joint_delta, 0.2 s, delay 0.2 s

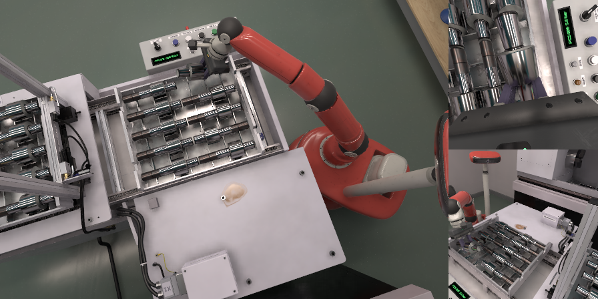R joints -11 34 -17 43 26 84 -45, 702 100 837, 32 28 -90, 71 -70 4, 30. Torso joints 195. Camera 401 509 1765, 10 -20 -97, -89 -46 0

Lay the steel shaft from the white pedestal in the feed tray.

R489515492493473523506470
